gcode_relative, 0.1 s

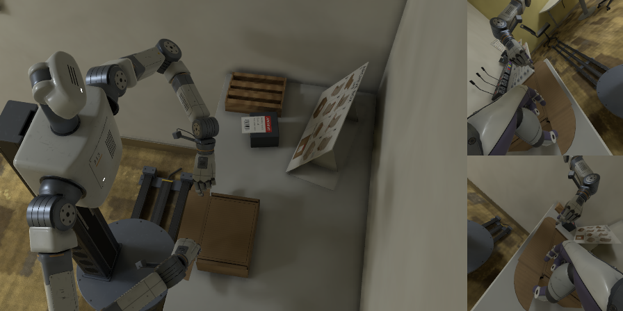R 366 -129 119, 10 7 -99, -3 100 7, 36, tips 15 11 124, 15 82 126, 6 44 74, -10 40 66, -21 39 59. L 360 144 119, 10 -6 -99, -2 100 -7, 37, tips 15 -11 124, 15 -83 125, 7 -44 75, -10 -40 66, -21 -40 59. Camera 686 -720 1793, -13 51 -85, 98 20 -3

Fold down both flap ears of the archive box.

T1 G91 G1 X0.0 Y-0.1 Z-5.5 A0.0 B0.0 C0.0 S36.5
T2 G91 G1 X0.0 Y0.0 Z-5.5 A0.0 B0.0 C0.0 S37.4
